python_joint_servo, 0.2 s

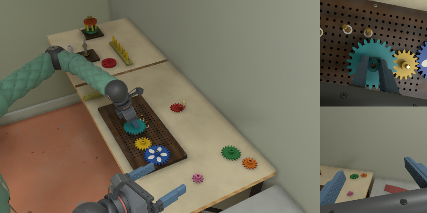R joints 45 60 0 134 -119 65 16, 651 -360 425, 93 37 -7, 37 -90 25, 110. L joints 83 53 -75 123 -108 95 73, 709 211 79, 33 4 -94, 11 -99 0, 20. Torso joints 533. Base. Camera 475 -867 1121, 23 72 -65, 95 -30 1
right.servo_j([0.787, 1.054, -0.005, 2.334, -2.084, 1.135, 0.282])
right.gripper.move(0.110)
left.servo_j([1.447, 0.920, -1.303, 2.140, -1.877, 1.658, 1.276])
left.gripper.move(0.020)
torso.move(0.533)
base.move(0.000, 0.000, 0.000)

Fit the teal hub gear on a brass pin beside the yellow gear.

left.servo_j([1.440, 0.922, -1.305, 2.145, -1.889, 1.648, 1.271])
left.gripper.move(0.000)
